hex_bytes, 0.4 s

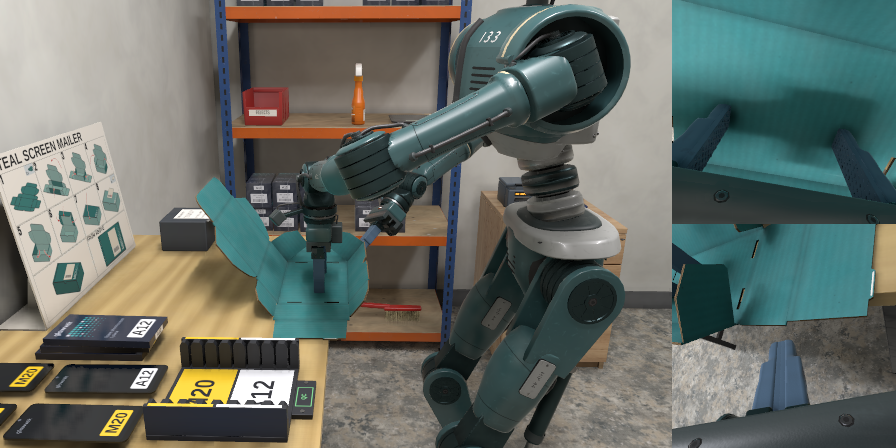R 58 462 1272, -61 60 -51, -36 36 86, 0. L -32 457 1084, 1 100 0, 2 0 100, 91. Base. Camera 1252, 0 30 95, 100 0 0

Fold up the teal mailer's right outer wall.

8A18099A8800800800FFF8008008008008008002AE800800800
